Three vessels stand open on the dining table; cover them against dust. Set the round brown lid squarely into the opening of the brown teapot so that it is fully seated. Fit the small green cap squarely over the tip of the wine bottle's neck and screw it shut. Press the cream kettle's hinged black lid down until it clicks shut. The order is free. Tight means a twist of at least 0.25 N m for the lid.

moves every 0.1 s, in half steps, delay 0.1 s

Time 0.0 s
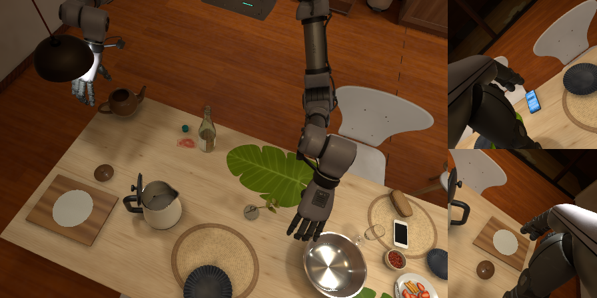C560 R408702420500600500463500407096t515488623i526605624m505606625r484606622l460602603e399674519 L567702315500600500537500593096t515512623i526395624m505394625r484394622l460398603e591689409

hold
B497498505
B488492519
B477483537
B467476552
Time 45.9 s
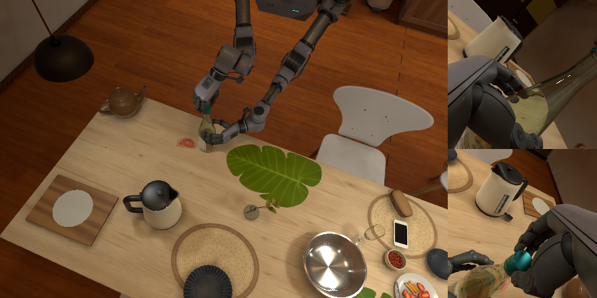C560 R500739434500600500427500432025t511528623i522567626m505568625r488561622l469562610e539734516 L500774434405510531531501595057t515491624i523421626m505417626r485411622l464416609e595743507

R502500501500498500500 L502500501500500500500
L502500501
hold
hold
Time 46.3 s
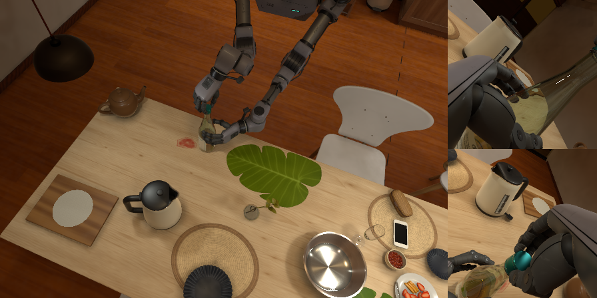C560 R500739434500600500428500431024t516528624i522566625m505568625r488561622l469562610e539734516 L500773434406510531532501595057t515491624i523421626m505417626r485411622l464416609e595743506

hold
R499502502500510500500
R499502502500516500500
R499502502500514500500
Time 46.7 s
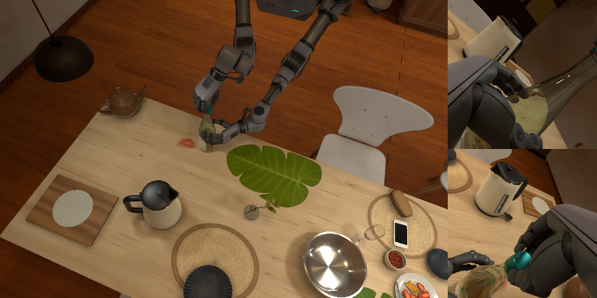C560 R500739434500600500424500435024t515528624i522566625m505568625r488561622l469562610e540734516 L500773434406510531532501595057t515491624i523421626m505417626r485411622l464416609e595743506

R499502502500508500500i498480493
Lt502460490i499519496r499505500
R500502500502504501500
hold
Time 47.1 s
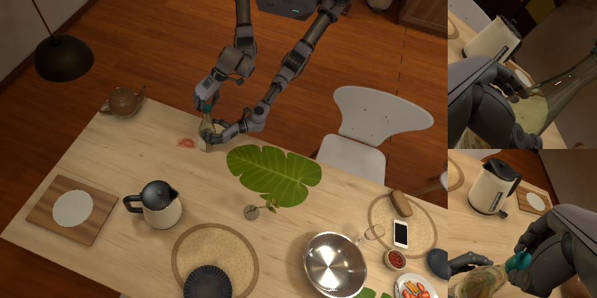C560 R500739434500600500422500437024t515528624i522565625m505568625r488561622l469562610e540734515 L500773434406510532532501595057t515491624i523421626m505417626r485411622l464415609e595743506

R499502502500502500500
hold
R499502502
Rt506526491i499486495m500490496 Lt502469495i499514498m500510498r499504500l501504501
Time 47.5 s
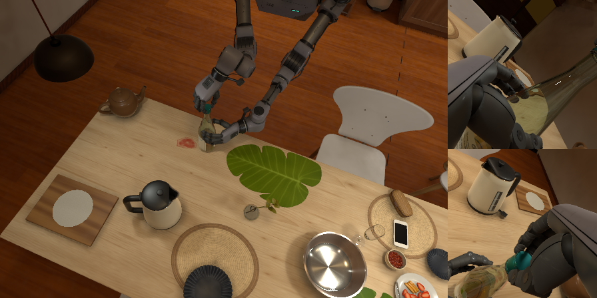C560 R500739434500600500422500438024t515528624i522565625m505568625r488561622l469562610e540734515 L500773434406510532532501595057t515491624i523421625m505417626r485411622l464415609e595743506

Rt502509498i500495499m500496499 Lt500489500i500505500m500504500r500501500l500501500
R499502502500500500500t500499500i500501500m500501500 Lt500501500i500499500m500499500r500499500l500499500
Rr500501500l500501500
R502502501i500501500m500501500r500502500l500502500 L503500499i500499500m500499500r500499500l500499500
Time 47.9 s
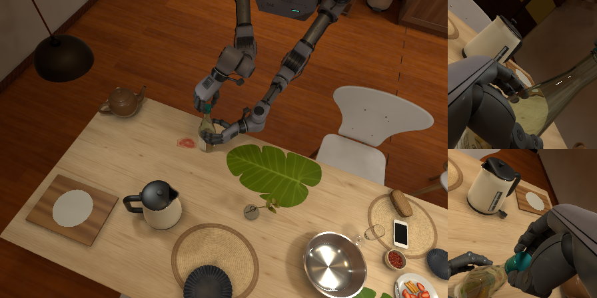C560 R500739435500600500422499437028t515525624i522567625m505570626r488561622l469563610e540734515 L500773434406510531532501595061t515493625i524420626m505415626r485410622l464414609e595743506

R502500501t501500500m500501500r500502500 Lt500500499i500499500m500499500r500499500l500499500
R500496500t500498500i500502500m500503500r500504500l499503500 L503500499t500502500i500497500m500497500r500497500l499497500
R500478500t500493500i501506500m500506500r499508500l498508500 Lt500506500i501493500m500494500r499494500l499495499
R500456500500502500500t500490500i501510500m500509500r499510500l497513500 L503498499t500506500i501491500m500492500r499491500l499494498
